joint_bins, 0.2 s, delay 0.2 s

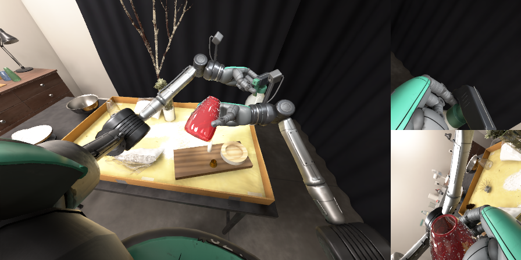R joints 36 12 -32 94 109 -79 45, 345 98 367, -84 54 9, 50 82 -26, 68, tips 15 6 124, 21 87 125, 4 91 125, -12 88 122, -28 85 109. L joints 60 20 -38 67 107 -65 23, 556 -30 381, -48 -83 -28, -87 49 5, 35, tips 15 -12 124, 14 -78 125, 6 -45 63, -10 -43 56, -22 -42 51. Torso joints 433. Base. Head 20 44. Camera 79 28 591, 67 25 -70, 34 -94 0

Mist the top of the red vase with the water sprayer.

128 128 128 128 128 128 128 142 128 128 128 128 128 128 128 128 128 128 128 128 128 128 128 128 128 128 128 128 128 128 59 128 129 128 128 127 128 128 128 128 128 128 128 128 128 128 128 128 128 128 128 128
